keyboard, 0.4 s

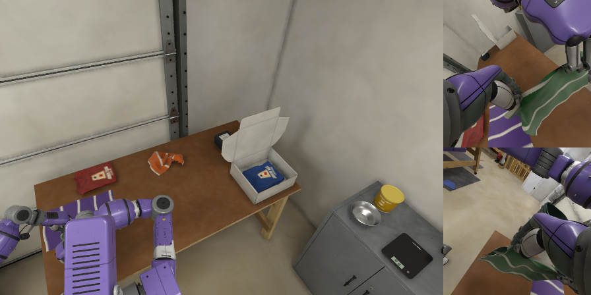R -522 1135 444, 1 100 0, -86 1 -50, 0, tips 13 47 121, 23 55 125, 3 56 126, -12 51 122. L -606 1136 570, -1 100 0, -86 -1 -51, 0, tips 19 -49 121, 23 -59 126, 5 -48 121, -13 -51 122. Base. Camera 1390, 5 70 71, 100 -8 0

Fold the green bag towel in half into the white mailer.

B 0 -1 0.0
